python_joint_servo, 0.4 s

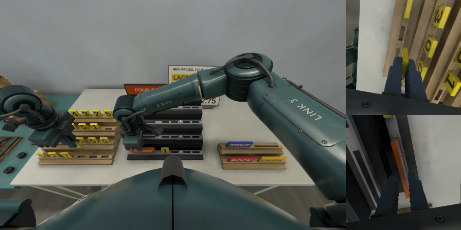R joints 92 -9 -108 87 -87 71 5, 346 131 85, 0 2 -100, -100 0 0, 16. L joints 102 86 -112 125 -95 81 -51, 334 366 128, 1 0 -100, 100 0 1, 7. Torso joints 426. Base. Head 0 48. Camera 108 1 533, 67 0 -74, 0 -100 0
right.servo_j([1.602, -0.164, -1.884, 1.514, -1.522, 1.238, 0.091])
right.gripper.move(0.016)
left.servo_j([1.785, 1.503, -1.956, 2.183, -1.666, 1.417, -0.888])
left.gripper.move(0.007)
torso.move(0.426)
base.move(0.000, 0.000, 0.000)
head.move(0.000, 0.836)

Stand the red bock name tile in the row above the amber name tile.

right.servo_j([1.681, 0.130, -1.912, 1.871, -1.563, 1.211, 0.147])
left.servo_j([1.857, 1.155, -1.981, 2.167, -1.561, 1.385, -0.585])
left.gripper.move(0.000)
torso.move(0.425)
